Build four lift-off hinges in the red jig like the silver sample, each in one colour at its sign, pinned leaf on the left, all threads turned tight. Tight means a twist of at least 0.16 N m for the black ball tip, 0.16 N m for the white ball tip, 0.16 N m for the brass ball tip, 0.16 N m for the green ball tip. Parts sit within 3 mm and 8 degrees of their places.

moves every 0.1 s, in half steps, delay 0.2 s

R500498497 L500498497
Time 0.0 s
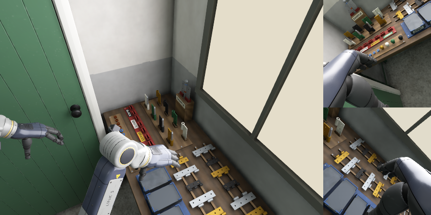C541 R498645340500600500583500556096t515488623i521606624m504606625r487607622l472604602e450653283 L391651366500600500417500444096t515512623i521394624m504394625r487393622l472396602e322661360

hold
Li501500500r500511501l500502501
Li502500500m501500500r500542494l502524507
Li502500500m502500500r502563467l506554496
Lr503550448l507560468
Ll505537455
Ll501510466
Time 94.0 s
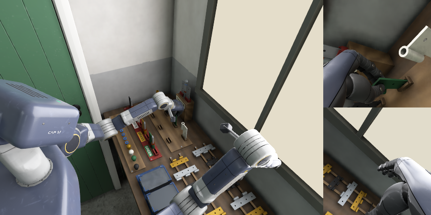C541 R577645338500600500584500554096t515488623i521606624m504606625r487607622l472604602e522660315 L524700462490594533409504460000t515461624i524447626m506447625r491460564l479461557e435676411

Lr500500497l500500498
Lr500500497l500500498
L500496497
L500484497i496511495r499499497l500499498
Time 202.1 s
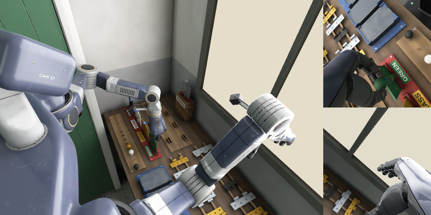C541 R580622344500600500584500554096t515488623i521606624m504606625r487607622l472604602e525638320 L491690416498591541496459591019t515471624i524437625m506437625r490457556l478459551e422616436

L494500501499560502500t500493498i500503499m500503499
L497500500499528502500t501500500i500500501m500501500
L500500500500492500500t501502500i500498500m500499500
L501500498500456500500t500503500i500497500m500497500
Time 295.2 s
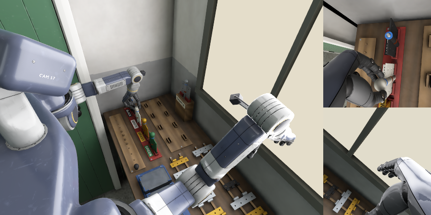C541 R580622344500600500584500554096t515488623i521606624m504606625r487607622l472604602e525638320 L466690469537592483583460461022t514474625i524438626m507437625r490460566l478461560e402635429

Lt502487497l501500497
L498500499500506500500t502486496i499506498m500505498r500500497l501500497
L500500500500528500500t502480494i498510497m499509497r500500497l501500497
L502500501500556500500t503476492i498512496m499510496
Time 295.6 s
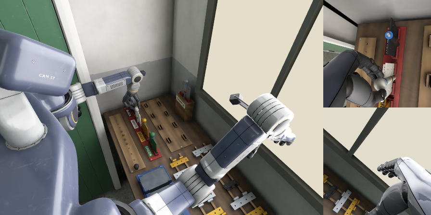C541 R580622344500600500584500554096t515488623i521606624m504606625r487607622l472604602e525638320 L467690469537591483583460461020t514471624i524437626m507436625r490460563l479461557e402635429

L503500502500582500500t503473490i498514495m499512495r500500497l500500498e486482505
L506500502500600500500t503470488i498515495m500512495l500500498
L506500502500610500500t504467486i497516494m500514494r500499497l500499498e485480504
L507500500500612500500l500499498
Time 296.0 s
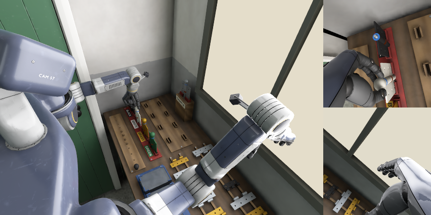C541 R580622344500600500584500554096t515488623i521606624m504606625r487607622l472604602e525638320 L467690469521591465548459422018t515471624i524438625m506437625r490460560l479461554e399632429

L508500499501610498500t503467486r500499498e492488501
L508500496501610498500r500499498l500499499
L506500495501610498500e502492504
L508500493501610498500e506494505
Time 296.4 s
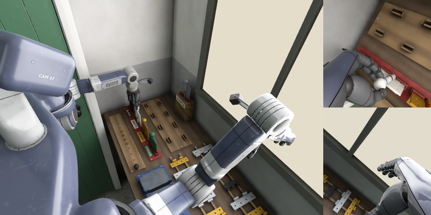C541 R580622344500600500584500554096t515488623i521606624m504606625r487607622l472604602e525638320 L468690469492591459484459410018t515470624i523438625m507437625r490459557l479460552e396629429

L506500492501612498500m499514493r499498499l500499499e509494504
L504500491500612500500e514496505
L503500490500610500500e518498506
L501500488501610498500e522502507
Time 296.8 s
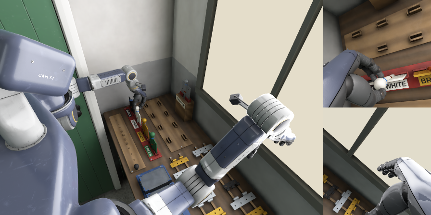C541 R580622344500600500584500554096t515488623i521606624m504606625r487607622l472604602e525638320 L468690469463591482418459460018t514470624i523438625m506437625r490457556l478458551e398627430

L498500489501612498500e521498506
L496500489498612499500e522494507
L496500489498612499500e528496509
L494500491500608500500e524492508
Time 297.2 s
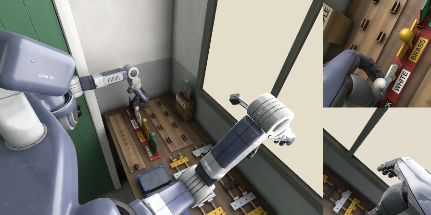C541 R580622344500600500584500554096t515488623i521606624m504606625r487607622l472604602e525638320 L468690468461591511412459524018t514470624i523438625m506437625r490457556l478458551e401626432

L494500491500592500500
L493500492500574500500t500468487m499513494
L495500494497560500500
L495500494499552502500t496469486i498518493
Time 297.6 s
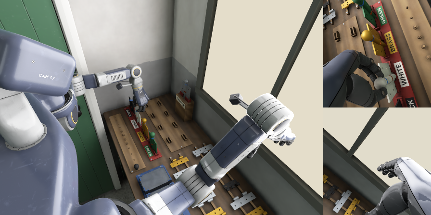C541 R580622344500600500584500554096t515488623i521606624m504606625r487607622l472604602e525638320 L468690468478591535450459577017t519470624i523437625m506438624r490457556l478458551e404625433

L495500494500544500500
L494500495500540500500t493469486e509492504
L496500495499534502500
L496500495499530502500t491471487
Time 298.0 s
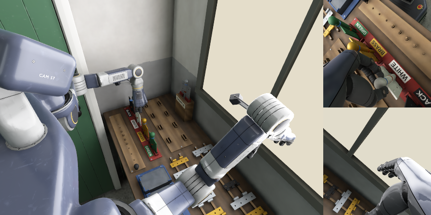C541 R580622344500600500584500554096t515488623i521606624m504606625r487607622l472604602e525638320 L467690468494591541484459590015t521468624i525437625m504439624r490457556l478458551e405624433

L496500495499526502500
L498500496499522502500
L498500496t489471487m501513494
hold
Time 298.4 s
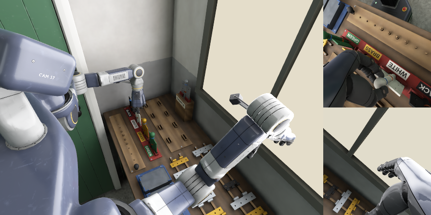C541 R580622344500600500584500554096t515488623i521606624m504606625r487607622l472604602e525638320 L467690468500591541499459591015t521468624i525437625m504439624r490457556l478458551e406623434

L498500496500502500500
Lt487471487
Lt494478492i497513496m501510496
Lt496492498i499505499m501504499
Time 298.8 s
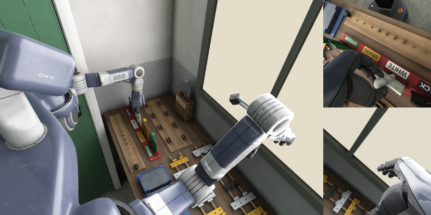C541 R580622344500600500584500554096t515488623i521606624m504606625r487607622l472604602e525638320 L467690468501591541502459591015t520468624i525437625m504438624r490457556l478458551e406623434

Lt500501500i500499500m500499500
Lt500502500i500498500m500498500
Lt499503500i500497500m500497500
Lt499503500i500496500m500496500
Lt496505500i500495500m501494500r500502504l501502504
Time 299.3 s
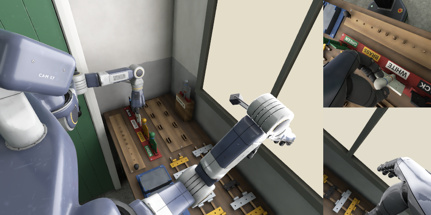C541 R580622344500600500584500554096t515488623i521606624m504606625r487607622l472604602e525638320 L467691468501591541503459591023t521472624i524434626m505435625r490457556l478458551e406623434

Lt495504500m501496500r500501504l500501503
Lm501498500r500502507l501502506
Ll500501503
Lt499500500i499500500r500500504l500500503
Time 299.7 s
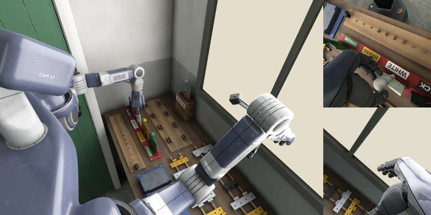C541 R580622344500600500584500554096t515488623i521606624m504606625r487607622l472604602e525638320 L467691468501591541503459591031t516476624i524430626m506430625r490459562l478460556e406623434

Lr500500502l500500502
Lr500500502
Ll501500501
Lt499500500r500500501l501500501
hold
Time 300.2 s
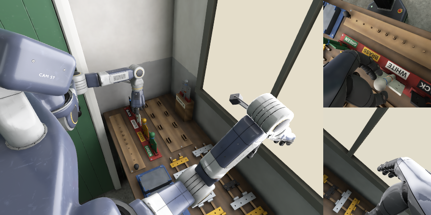C541 R580622344500600500584500554096t515488623i521606624m504606625r487607622l472604602e525638320 L467691468501591541503459591031t515476624i523430626m506430625r490460565l478461559e406623434

L499486494m501500500
L499474492t500502500i500498500m501498500
L496462479500490500500
L493460462500478500500m500498500e474484498
L490472437500460500500
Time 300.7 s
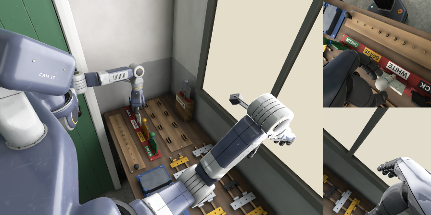C541 R580622344500600500584500554096t515488623i521606624m504606625r487607622l472604602e525638320 L467687467501591541502459591033t515477624i523429626m507429625r490460566l479461559e405622434

L484488418500444500500
L486498409500438500500
L487504408500438500500e454522478
L495512411498438499500e463522479
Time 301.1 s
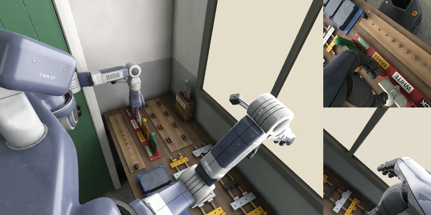C541 R580622344500600500584500554096t515488623i521606624m504606625r487607622l472604602e525638320 L464682453488591539472459587035t515478624i523428626m507428625r490460566l479461559e394624430

L501520413500436500500
L510528414500436500500
L513534417500436500500
L516536416498436499500
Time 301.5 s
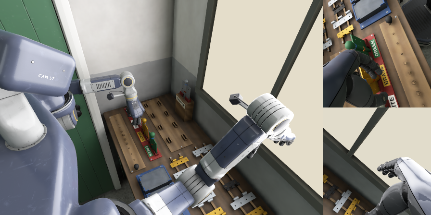C541 R580622344500600500584500554096t515488623i521606624m504606625r487607622l472604602e525638320 L463686434471591530436459565035t515478624i523428626m506428625r490460566l479461559e388630426

L516538416498436499500
L514538418500436500500
L514536418500438500500
L513536417500438500500
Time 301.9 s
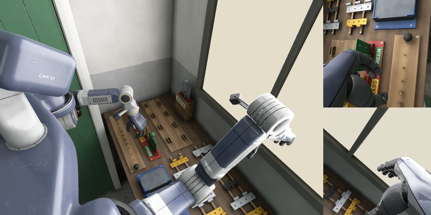C541 R580622344500600500584500554096t515488623i521606624m504606625r487607622l472604602e525638321 L467695413461591510412459523035t515478624i523428626m506428625r490460566l479461559e388640420

L512538418500438500500
L511536423500440500500
L510532430500446500500
L507522448500460500500
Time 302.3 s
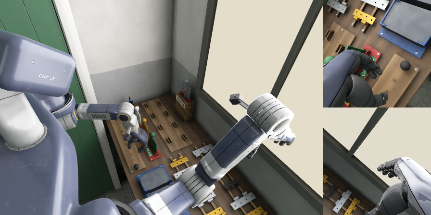C541 R580622344500600500584500554096t515488623i521606624m504606625r487607622l472604602e525638320 L470703397460591494410459487035t515478624i523428626m506428625r490460566l479461559e391653412

L505514466500474500500
L502506484
L499502494
hold
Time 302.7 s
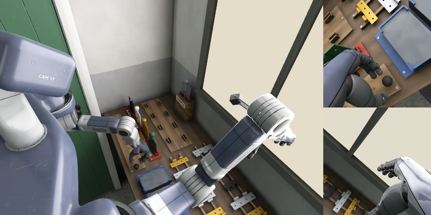C541 R580622344500600500584500554096t515488623i521606624m504606625r487607622l472604602e525638320 L472707387463591483416459463035t515478624i523428626m506428625r490460566l479461559e394659407

hold
hold
hold
L497500500
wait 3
